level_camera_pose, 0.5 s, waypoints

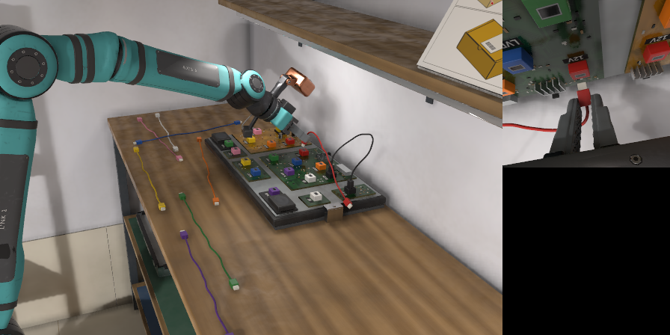R 135 527 1367, 70 67 27, -36 -1 93, 13. Base. Camera 616, 0 41 91, 100 1 0
R534632592570567527464499593013 B500500500

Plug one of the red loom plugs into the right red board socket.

R534634592569567527464500593010
